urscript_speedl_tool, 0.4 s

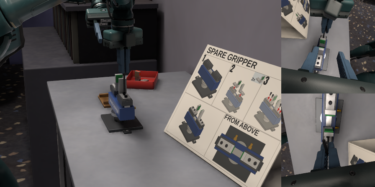R -51 345 1278, 1 100 0, 84 -1 54, 5. L -106 276 1407, 22 58 -78, -96 1 -27, 42. Base. Camera 541, 0 31 95, 100 0 0

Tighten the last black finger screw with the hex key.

speedl(in_tool([-0.002, -0.004, 0.000, 0.01, 0.00, -2.21]), a=5) # right
rq_move(255) # right
speedl(in_tool([0.000, 0.000, 0.000, 0.00, 0.00, 0.00]), a=5) # left
rq_move(157) # left
set_base([0.000, 0.000, 0.000])
